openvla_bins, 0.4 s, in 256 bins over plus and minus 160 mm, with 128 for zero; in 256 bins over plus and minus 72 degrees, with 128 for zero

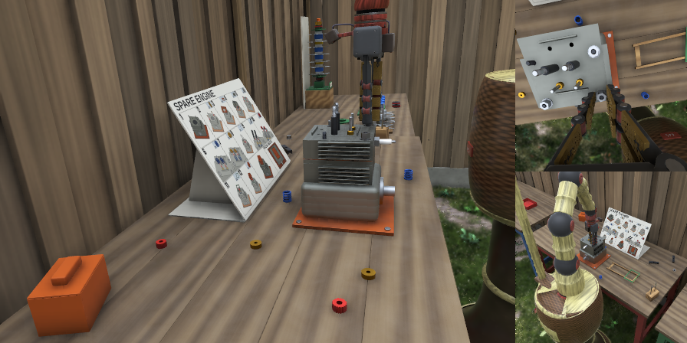R 242 -127 847, 7 94 33, 42 -33 84, 20. Base. Camera 381, -7 -94 -33

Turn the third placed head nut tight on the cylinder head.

129 128 128 127 107 121 16 128 128 128
